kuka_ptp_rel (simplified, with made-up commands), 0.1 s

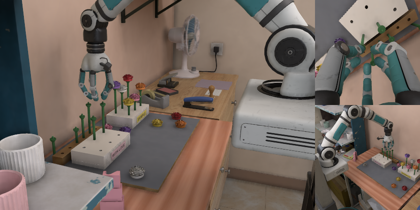R joints 8 39 86 0 54 -6, 662 -85 202, 1 0 -100, 100 -4 1, 30, tips 0 -23 147, 22 -7 147, 13 19 146, -14 19 146, -22 -7 147. Torso joints 843. Base. Camera 102 824 521, 33 -89 -32, -94 -35 1

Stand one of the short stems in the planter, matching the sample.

PTP_REL {A1 -1.39, A2 1.95, A3 -2.65, A4 -0.04, A5 0.70, A6 3.50}
GRIP(30.9)
